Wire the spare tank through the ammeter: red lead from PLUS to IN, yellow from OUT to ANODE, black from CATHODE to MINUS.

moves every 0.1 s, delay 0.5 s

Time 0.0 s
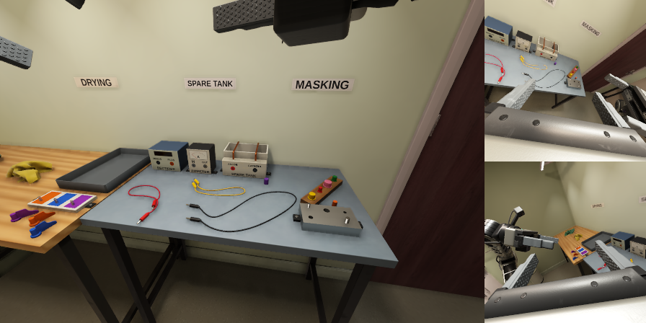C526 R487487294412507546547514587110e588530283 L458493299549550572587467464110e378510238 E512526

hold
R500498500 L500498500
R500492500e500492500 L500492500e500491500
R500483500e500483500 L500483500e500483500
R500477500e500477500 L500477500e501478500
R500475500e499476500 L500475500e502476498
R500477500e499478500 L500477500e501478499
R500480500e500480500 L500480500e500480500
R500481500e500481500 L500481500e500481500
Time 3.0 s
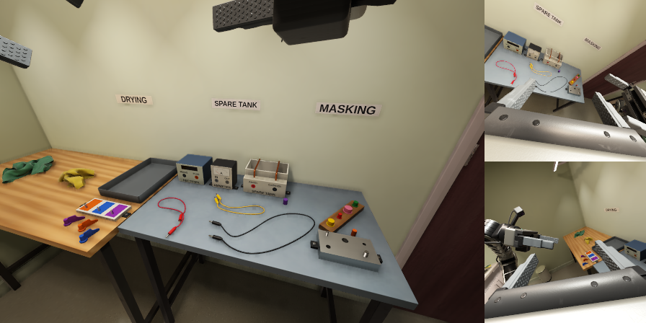C526 R486487294412507546547514587110e589529281 L458493299549550572587467464110e378510241 E512526

B505500579
B505500581
B506501582
B506501581
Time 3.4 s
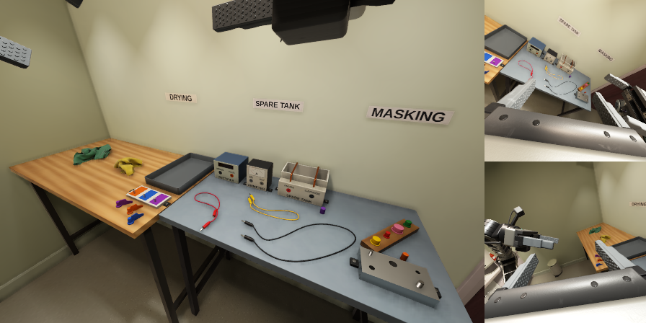C526 R486487294412507546547514587110e590529280 L458493299549550572587467464110e378510242 E512526

B506500580
B505500579
B505500576
B505501572
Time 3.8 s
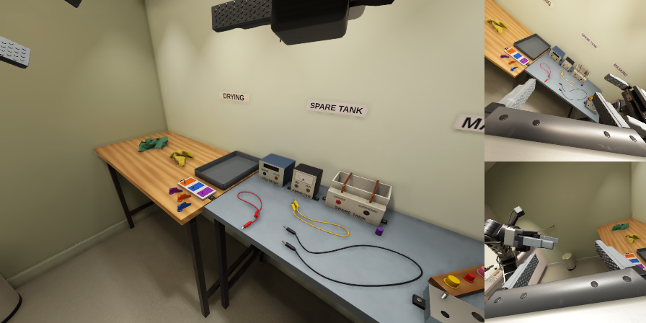C526 R486487294412507546547514587110e588529283 L458493299549550572587467464110e378510239 E512526

B504501567
B504500562
B504500556
B503500549
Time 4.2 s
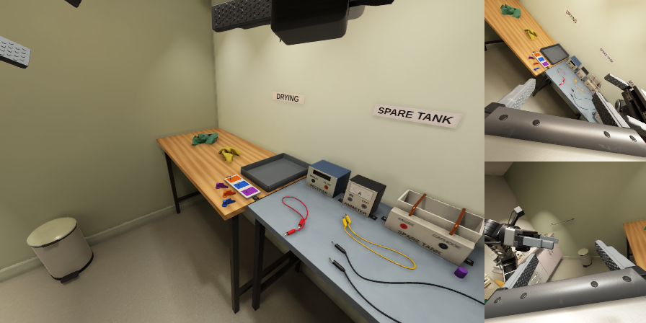C526 R486487294412507546547514587110e588529283 L458493299549550572587467464110e378510239 E512526

B503500541
B502500533
R501500500 L501500500 B502500525
R501500500 L501500500 B501500517
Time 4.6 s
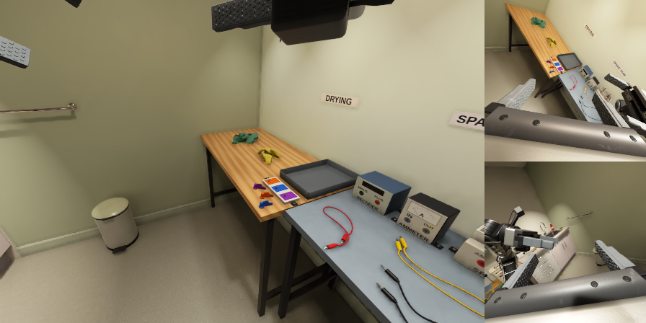C526 R486487294412507546547514587110e588529283 L458493299549550572587467464110e378510239 E512526

R501500500 L501500500 B501500508
L501500500 B506500502
R501500500 B518500499
B534500500
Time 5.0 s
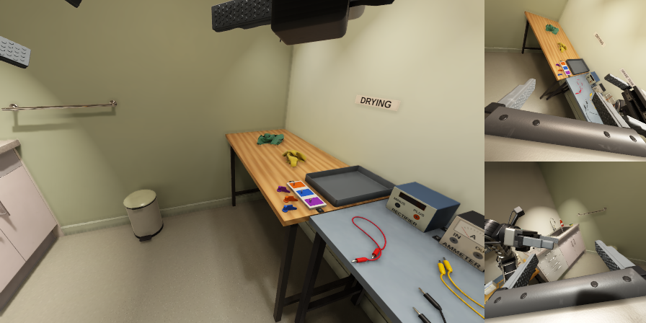C526 R486487294412507546547514587110e589529282 L458493299549550572587467464110e378510240 E512526

B547500500
B553500501
B552500501
B545500500
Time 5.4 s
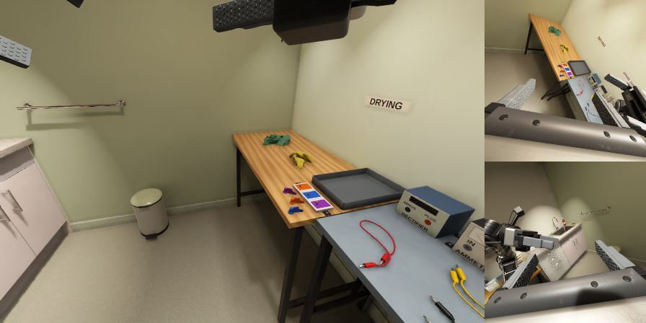C526 R487486294412507546547513587110e588529283 L458493299549549572587467464110e378510238 E512526

B532500500
B515500500
B503500498
B498500493
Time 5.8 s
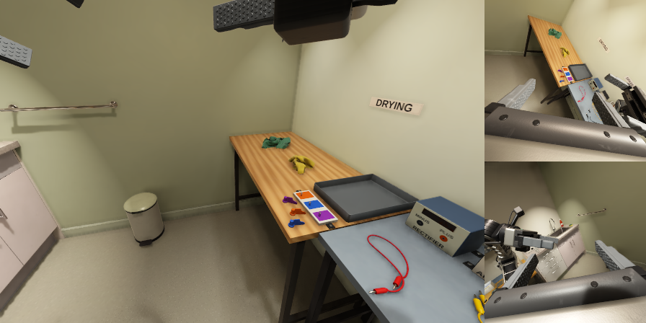C526 R487487294412507546547514587110e588529280 L458493299549550572587467464110e377509235 E512526

B499500487
B500500481
B502500474
L501500500 B502500468
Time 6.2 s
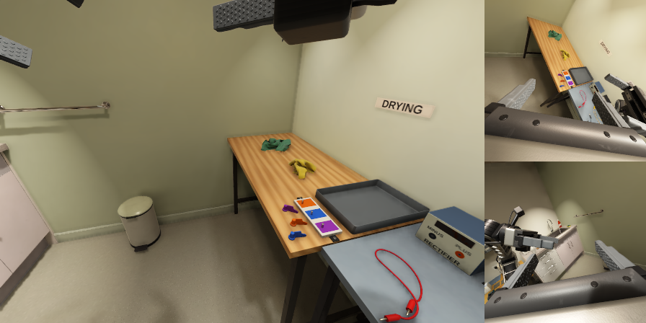C527 R487487294412507546547514587110e588529282 L458493299549550572587467464110e378509238 E512526

B502500463
B502500457
R501500500 B503500452
B503500447
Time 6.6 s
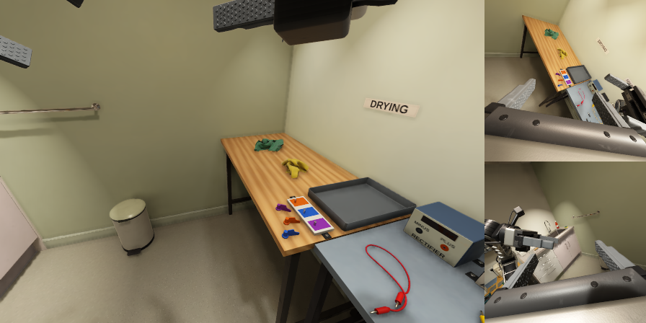C526 R487487294412507546547514587110e588529284 L458493299549550572587467464110e378509237 E512526

B503500442
B503500437
B503500433
B503500429
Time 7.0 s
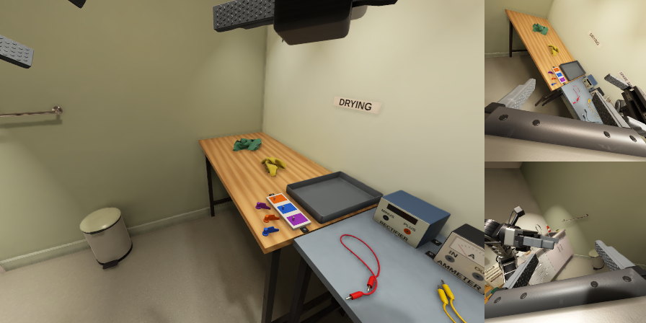C526 R487487294412507546547514587110e587529285 L458493299549550572587467464110e378509236 E512526

B503499426
B503499424
L501500500 B504500421
B504500419
